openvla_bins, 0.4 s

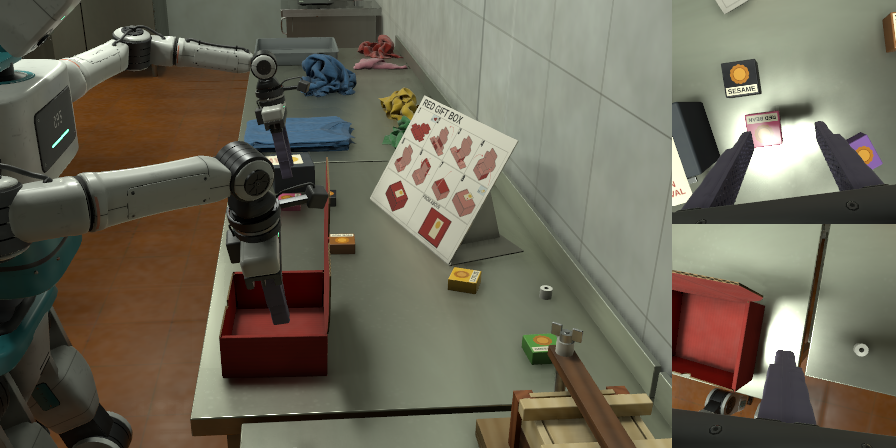R -81 131 1124, 13 76 64, 7 64 -77, 0. L -120 -140 1911, 19 90 39, 1 39 -92, 74. Base. Camera 750, -1 -92 -40

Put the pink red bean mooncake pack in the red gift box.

128 128 128 128 128 128 0 128 146 162 128 127 131 148 128 128 128
